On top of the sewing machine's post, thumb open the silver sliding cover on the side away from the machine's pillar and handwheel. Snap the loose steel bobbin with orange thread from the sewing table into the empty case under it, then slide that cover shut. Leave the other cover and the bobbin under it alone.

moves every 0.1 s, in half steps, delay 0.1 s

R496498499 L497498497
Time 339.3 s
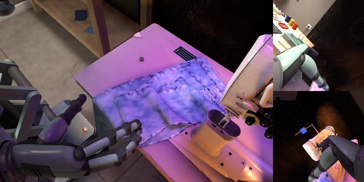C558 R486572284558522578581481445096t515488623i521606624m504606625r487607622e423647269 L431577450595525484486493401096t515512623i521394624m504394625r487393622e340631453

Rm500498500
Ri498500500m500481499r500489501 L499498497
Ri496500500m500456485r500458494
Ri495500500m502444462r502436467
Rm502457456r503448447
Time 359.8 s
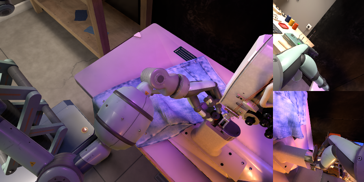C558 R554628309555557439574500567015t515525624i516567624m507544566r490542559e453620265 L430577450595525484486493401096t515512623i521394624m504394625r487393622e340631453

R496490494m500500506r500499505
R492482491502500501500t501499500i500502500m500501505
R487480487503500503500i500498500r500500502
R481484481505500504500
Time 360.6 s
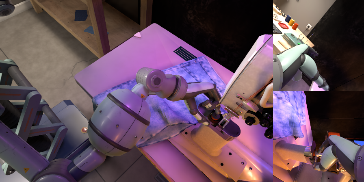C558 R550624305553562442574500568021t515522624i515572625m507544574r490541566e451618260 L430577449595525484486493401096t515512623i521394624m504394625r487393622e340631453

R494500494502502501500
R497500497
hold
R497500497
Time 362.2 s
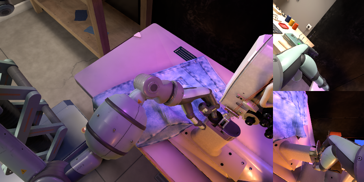C558 R549629305554562443574498567021t515522624i514572625m506543574r490541566e449621260 L430577450596525484486493401096t515512623i521394624m504394625r487393622e340631453

hold
Ri502500501
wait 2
R499520496
R499514496i503501501
R499502496
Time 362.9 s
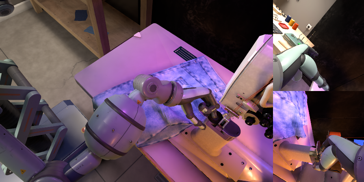C558 R549629305554562443574498567020t515522624i514571625m506543574r490541566e449621260 L430577450596525484486493401096t515512623i521394624m504394625r487393622e340631453

R497490497
R493480502496498501500
R485474512493498496500
R473476524493500496500i499500499
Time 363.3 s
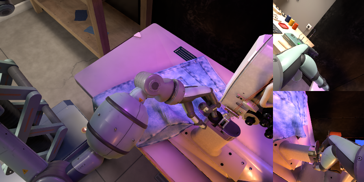C558 R549626306554561442574500568021t515522624i517572626m506543574r490541566e450620260 L431577450595525484486493401096t515512623i521394624m504394625r487393622e340631453

R462484536493502496500i498500499
R459496541
R459506541499500497500
R466514531
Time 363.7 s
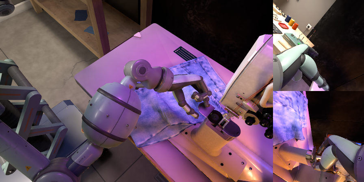C558 R542624314555557439574500567021t515522624i515572625m506544574r490541566e451622263 L431577450595525484486493401096t515512623i521394624m504394625r487393622e340631453

R475518519
R487518508
R494514500
hold
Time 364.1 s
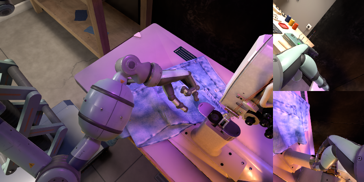C558 R537627318555557439574500567021t515522624i515572625m506544574r490541566e450624265 L430577450595525484486493401096t515512623i521394624m504394625r487393622e340631453

hold
R497500497
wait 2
R500500494
R501500490
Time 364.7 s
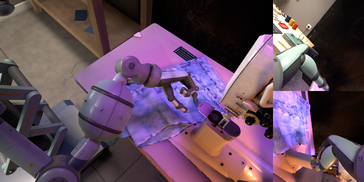C558 R537628318555557439574500567021t515522624i515572625m506544574r490541566e450624264 L431577450595525484486493401096t515512623i521394624m504394625r487393622e340631453

R505502485
R510502482
R514500477
R517500474
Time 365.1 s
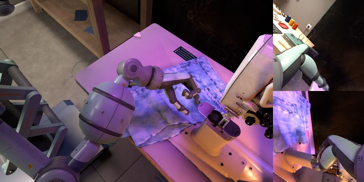C558 R539628316555557439574500567021t515522624i515572625m506544574r490541566e449624264 L430577450595525484486493401096t515512623i521394624m504394625r487393622e340631453

R518500472
R517500474
R511500480
R507500486
